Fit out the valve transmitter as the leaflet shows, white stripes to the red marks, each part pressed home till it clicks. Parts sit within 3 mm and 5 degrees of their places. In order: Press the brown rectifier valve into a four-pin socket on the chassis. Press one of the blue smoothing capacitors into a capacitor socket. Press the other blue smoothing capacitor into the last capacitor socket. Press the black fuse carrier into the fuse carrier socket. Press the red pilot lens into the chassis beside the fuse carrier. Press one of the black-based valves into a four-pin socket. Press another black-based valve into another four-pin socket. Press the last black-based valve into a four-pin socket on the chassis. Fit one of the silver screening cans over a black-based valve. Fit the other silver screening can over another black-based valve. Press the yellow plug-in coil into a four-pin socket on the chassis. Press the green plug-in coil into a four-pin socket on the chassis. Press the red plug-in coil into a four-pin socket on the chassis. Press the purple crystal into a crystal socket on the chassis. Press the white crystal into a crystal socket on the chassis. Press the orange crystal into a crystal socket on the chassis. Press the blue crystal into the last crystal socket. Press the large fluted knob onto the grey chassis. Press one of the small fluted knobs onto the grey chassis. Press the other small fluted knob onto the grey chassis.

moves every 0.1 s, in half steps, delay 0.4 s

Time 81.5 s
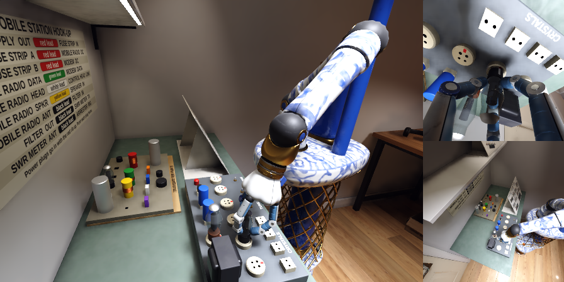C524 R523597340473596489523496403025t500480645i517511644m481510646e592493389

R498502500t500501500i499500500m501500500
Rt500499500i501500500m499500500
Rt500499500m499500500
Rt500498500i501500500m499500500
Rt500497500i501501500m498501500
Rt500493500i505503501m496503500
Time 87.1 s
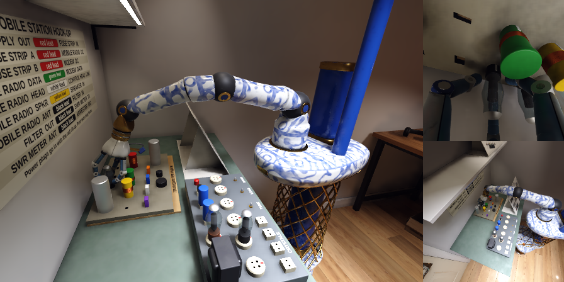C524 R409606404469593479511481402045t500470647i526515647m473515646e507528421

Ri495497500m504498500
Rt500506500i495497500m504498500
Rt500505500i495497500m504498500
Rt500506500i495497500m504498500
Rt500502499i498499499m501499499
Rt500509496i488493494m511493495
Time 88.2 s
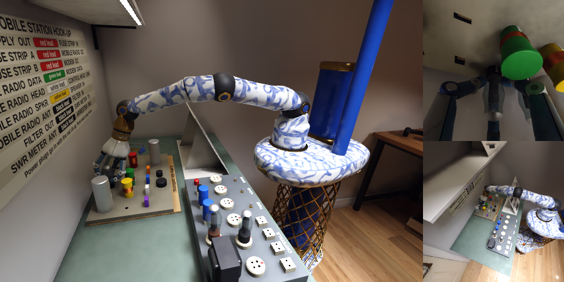C524 R409606404469593479511481402027t500479647i519511646m480511646e507528421

R517424494t500520490i475484484e520456484
R536416488500500498500
R558418483
R577430477502500496500
R592444475
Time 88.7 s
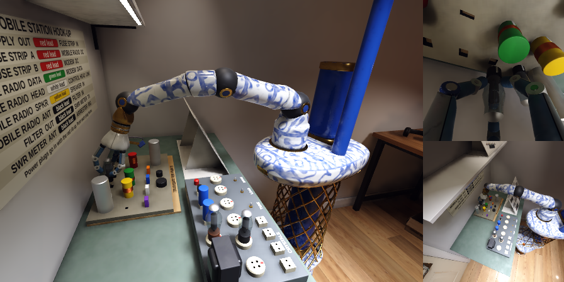C524 R410597404469593479511481402026t500480646i518511646m481511645e509524420

R598458471505500495500
R604468470
R605478468505500495500e585442476
R606484468e583450480
R606488468503502494500i475483484
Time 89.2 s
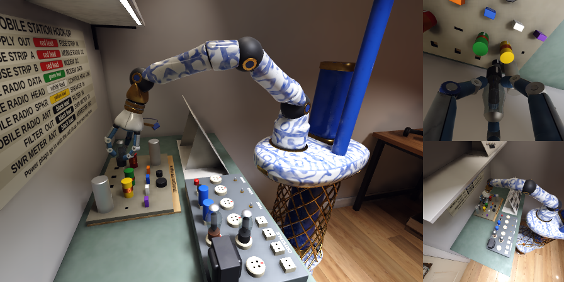C524 R431578397470593480511482402026t500480646i518511646m481511645e528499411

R606492468505502495500
R606494468505500495500
R607496466503500494500
R607498466503500494500
R607498466505500495500e573476511
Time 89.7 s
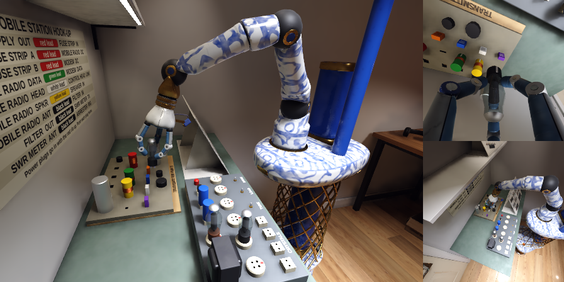C524 R457574390472594482509484402026t500480646i518511646m481511645e547486408

R607500466505500495500e571480512
R607502466503500494500e566480518
R605510468503500494500e560486517
R602524470e553492510
R584544474502500496500
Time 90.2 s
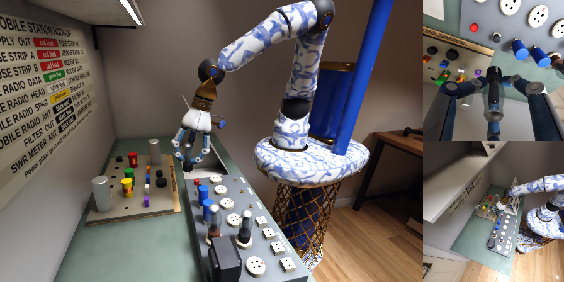C524 R486573381476596485509486401026t500480646i518511646m481511645e568476411

R556562485
R527568493502500498500i475482483m522487487
R508556499
R502536502
R500514502
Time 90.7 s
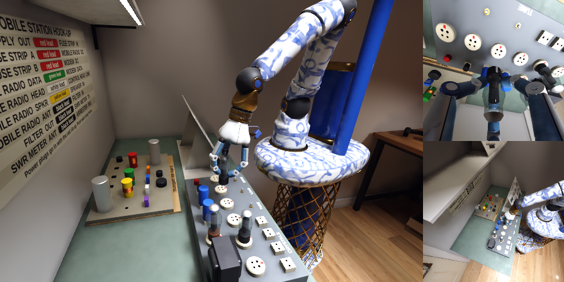C524 R512583374479597487508488401026t500480646i518511646m481511645e584474413

hold
hold
hold
R500506500498502502500
R502512500494504503500
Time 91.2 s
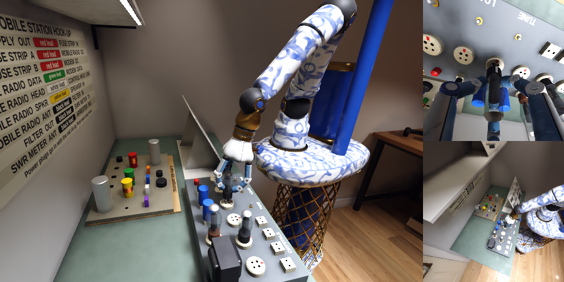C524 R514591373479597487508489401026t500480646i519510646m482511645e581476409

R502510500t500521489m521486488
hold
hold
hold
R500502502500500502500
R500504502
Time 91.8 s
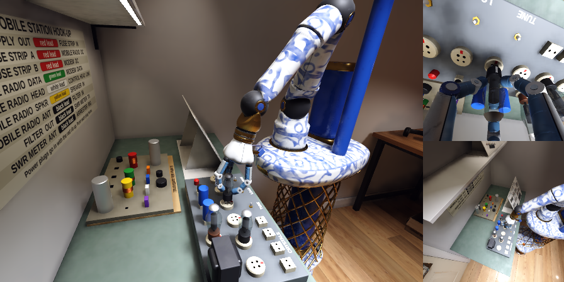C524 R514593373478596485507486401026t500480646i519510646m482511645e580476409

R500504500500500502500
hold
R500502500
R500504500
R500512500
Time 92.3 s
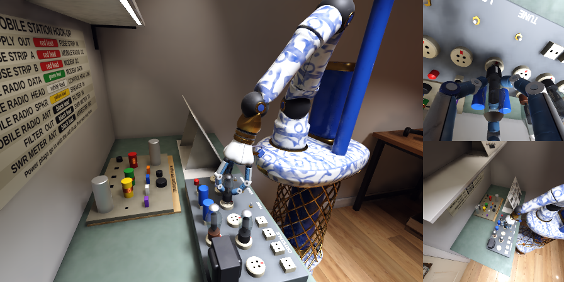C524 R514593373477596484507486401026t500480646i519510646m482511645e580476409

R500520502
R502528502
R500530502e488512484
R498526500t500519490i476485485m524487486
R500518500
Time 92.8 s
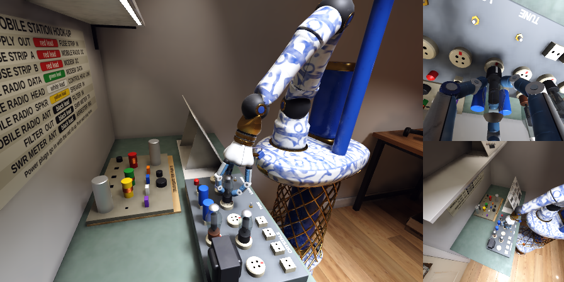C524 R514595373476596484507485401026t500480646i518510646m482511645e579477408

hold
hold
R500508498t500513494i482487490m518489490
R500502498t500505499i493495498m507496498
Rt500499500i500500501m500501500
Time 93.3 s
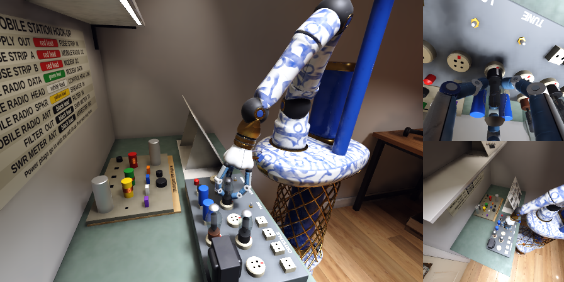C524 R514597374476596484507485401024t500482644i517513644m481511645e578478407

Ri500501500m499501500
Rt500499499i501501499m499501499
Rt500498499i502501499m499501499
Rt500497500i503502500m497502500
Rt500497500
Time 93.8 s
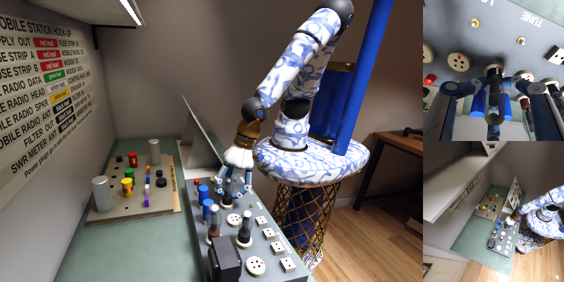C524 R514597374476596484507485401028t500480645i518513645m480512646e578478407

R498496500t500496501i503501501
R500476500t500495501i503500501m498501501
R500454498t500494501i504500501m498501501
R500430498t500495501m498501501
R496416498500500500500t500497501i503500501
R478412501m498500500
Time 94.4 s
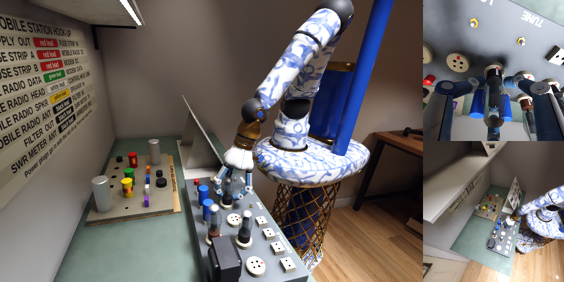C524 R514597373476596484507486401036t500476645i522515645m477514645e579477408

R453420506
R422446511502500502500m499500500e479504491
R402472514503500504500e462518465
R393492515503500506500e445524455
R391502517e435528456
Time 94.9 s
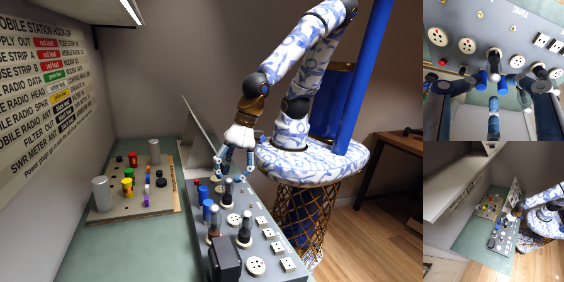C524 R512579374476596484507485401043t500470646i526515646m475515646e585472417

R391508517502500504500
R391512517503500506500
R391514517
R393514517501500506500
R391512517501500508500
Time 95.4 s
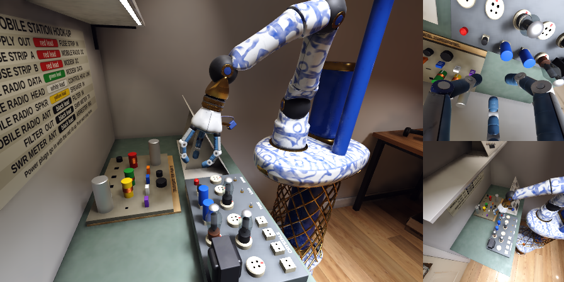C524 R487571377474595486507488401044t500470646i526515646m474515646e573477409

R393512515e423554487
R391514515501500506500
R391514515501500506500
R391512515501500506500
R393512515499500506500
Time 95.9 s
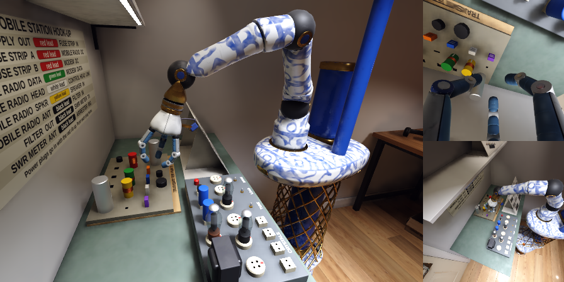C524 R457575381470595489508491401044t500470646i526515646m474515646e551488402

R400516512499500506500
R412520512499498508500
R437524507499498506500
R459524503500500504500
R480514502
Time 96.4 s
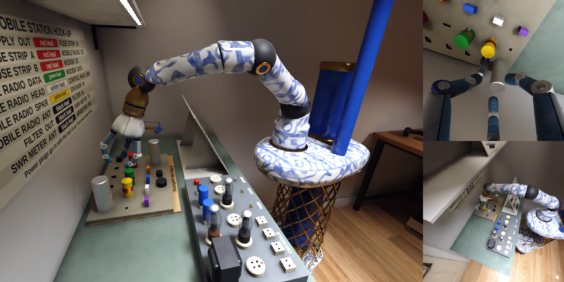C524 R426578386467594491508493401044t500470646i526515646m474515646e524511405

hold
R500500500
hold
hold
hold
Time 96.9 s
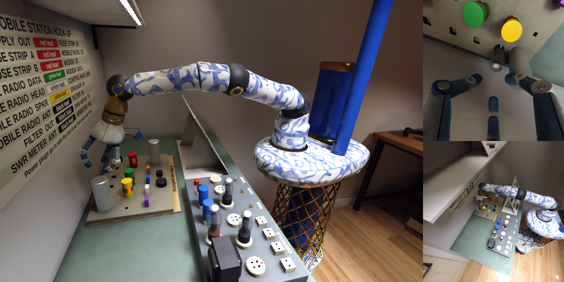C524 R413583388464593491508494401044t500470646i526515646m474515646e515521410

R500522500
R500544502
R498550502
R500544502500500502500e500518486
R502546500e500518486
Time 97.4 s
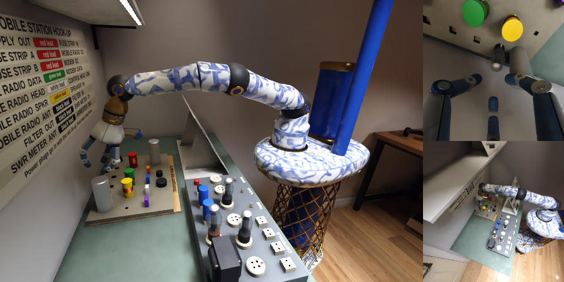C524 R413584388464593491508494401044t500470646i526515646m474515646e515520410

R502548500
R500550500
R500548500
R500532500
R500516500
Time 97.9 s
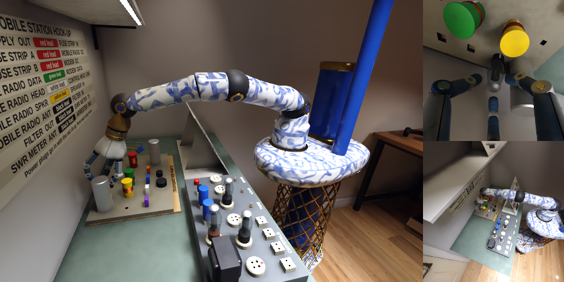C524 R413597388463593491508493401044t500470646i526515646m474515646e515525408

hold
R500500500
hold
hold
Rt500504500i496498500m504498500
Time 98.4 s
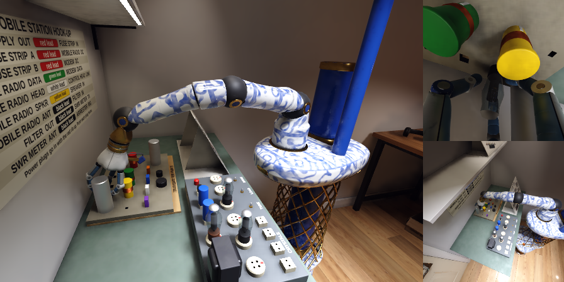C524 R413606388463593491508493401044t500470646i526515646m474515646e514529407

hold
Rt500504500i496498500m504498500
Rt500504500i496497500m504498500
Rt500504500i496497500m504498500
Rt500504500i496497500m504498500
Rt500504500i499500500m504498500
Rt500504498i494497497m506497497
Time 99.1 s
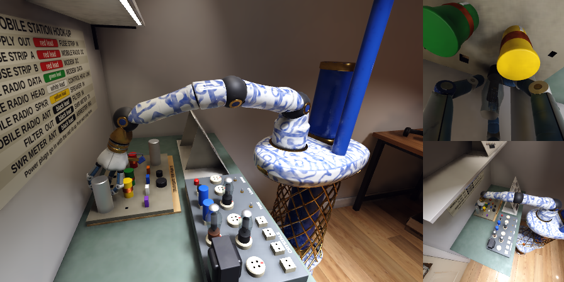C524 R413606388463593491508493401035t500475646i522513646m478513646e514529407

Rt500512495i484491492m516491492
Rt500517491i476486486m523487486
R500488500t500514494i481489490m517490491
R500466500
R500442500
R500424500
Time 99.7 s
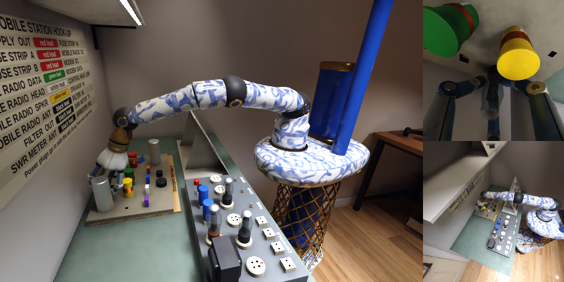C524 R413606388463593491508493401028t500478646i520511646m481511646e514529407

R500408500
R500398500
R516400502500500498500t500515493i480487488m518489490e518458502
R543414509t500518491i477486486m521488488
R571434512500500496500t500520490i475484484m523486486
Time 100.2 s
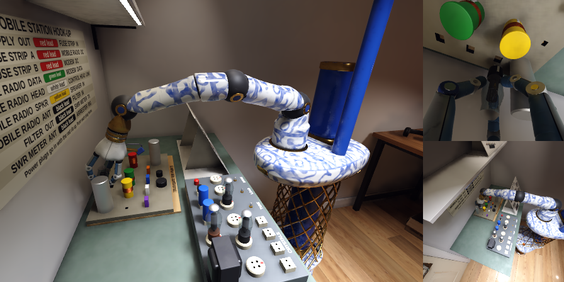C524 R413595388463592491509493401027t500478646i519511646m482511645e515524408

R593458517
R602478520503500494500
R608492521503500492500
R606500521e583438498
R606504521503500494500
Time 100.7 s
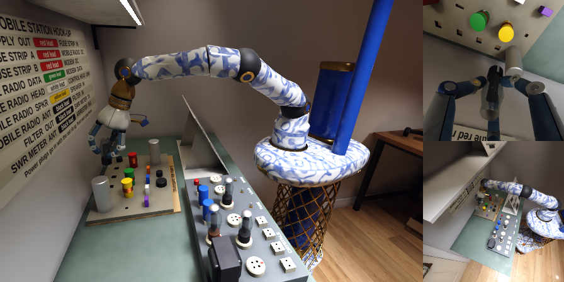C524 R424570390464593490508493401026t500479646i519511646m482510645e529502406

R609506519503500492500
R608508521503502492500
R608510521503502492500
R607512519503500492500e571462529
R607516519e567466530
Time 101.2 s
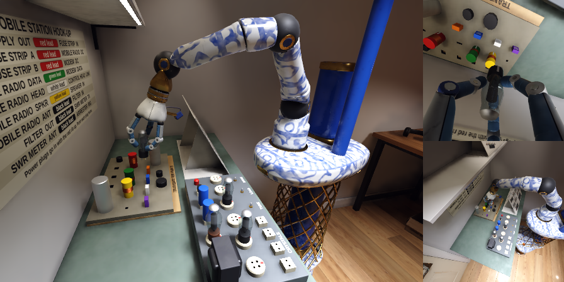C524 R449569395467594491509493401026t500479646i519511646m482510645e548487407

R607522519503500494500e562468538
R604530520503500492500
R598540520
R587550516503500494500
R569560512
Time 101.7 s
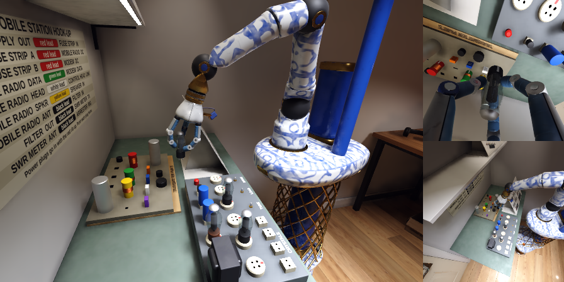C524 R478571400471595492508494401026t500479646i519511646m482510645e567475415

R545560509502500496500
R525552507i476484484m522487487
R511534505
R504514502
hold
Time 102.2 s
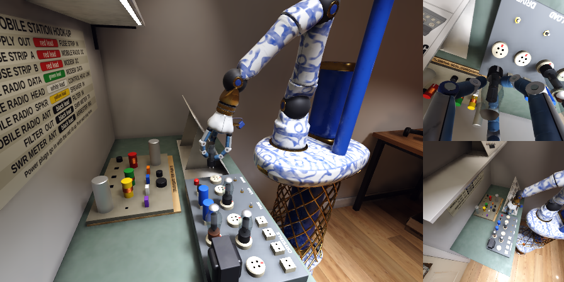C524 R502583405475596493508495400026t500479646i519511646m482510645e577469424

hold
hold
hold
R498500498
hold
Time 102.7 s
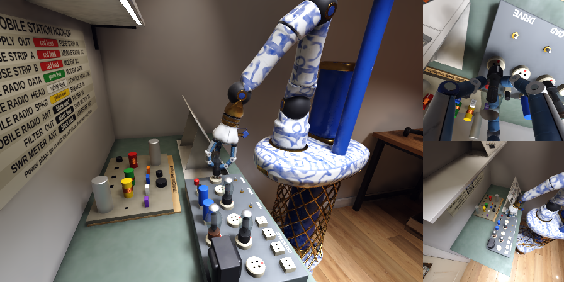C524 R505591406476597494508495400026t500479646i519511646m482510645e574471422

hold
Ri476483484m521486487
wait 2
R502504500499502506500
R502510502501502510500
R502506502501502508500
hold
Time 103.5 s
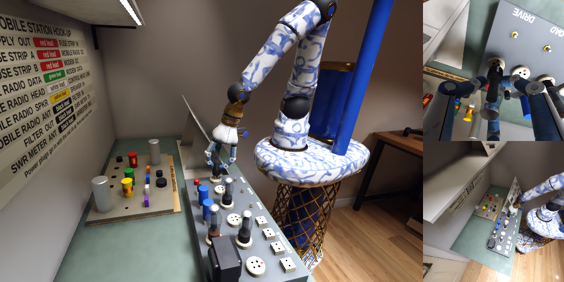C524 R505591405476597493508495400026t500478646i519510646m482510645e574471421

hold
R500502500
R500506500
hold
R498502502500502502500
